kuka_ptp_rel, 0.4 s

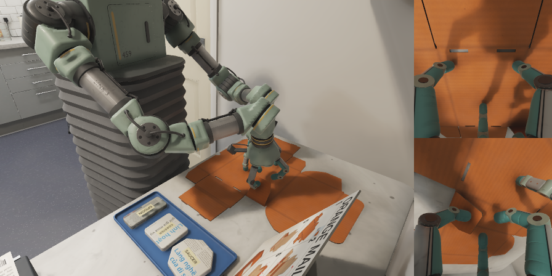R joints 49 1 -54 70 79 -107 7, 532 52 45, 4 22 -97, 20 95 22, 44, tips 0 -32 135, 25 15 132, -25 15 132. L joints 33 25 -43 96 89 -132 -71, 460 177 17, -1 0 -100, 95 31 -1, 117, tips 0 66 146, 57 -32 147, -59 -33 147. Torso joints 395. Base. Camera 721 -561 538, -47 73 -49, 84 54 -1

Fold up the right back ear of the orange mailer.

R: PTP_REL {A1 -0.82, A2 -1.68, A3 -0.17, A4 -4.31, A5 -3.26, A6 5.29, A7 -4.30}
R: GRIP(44.6)
R: SET_thumb({thumb_x 0.0, thumb_y 1.2, thumb_z -1.0})
L: GRIP(102.1)
L: SET_middle({middle_x 1.9, middle_y -0.9, middle_z 0.8})
